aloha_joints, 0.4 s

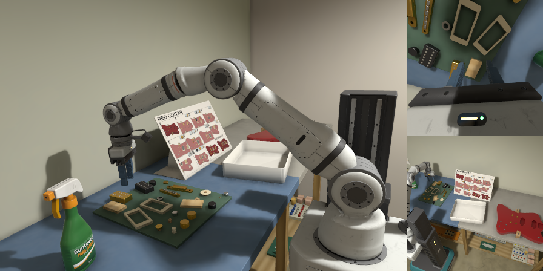R joints 79 45 66 0 69 -17, 190 -653 130, 0 1 -100, 88 47 0, 46. Torso joints 513. Base. Camera 756 46 501, -80 -54 -26, -55 84 -5
[1.375, 0.783, 1.156, 0.000, 1.211, -0.292, 0.42, 0.513, 0.000, 0.000, 0.000]

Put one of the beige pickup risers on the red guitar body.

[1.365, 1.043, 0.777, 0.004, 1.319, 0.134, 0.42, 0.514, 0.000, 0.000, 0.000]
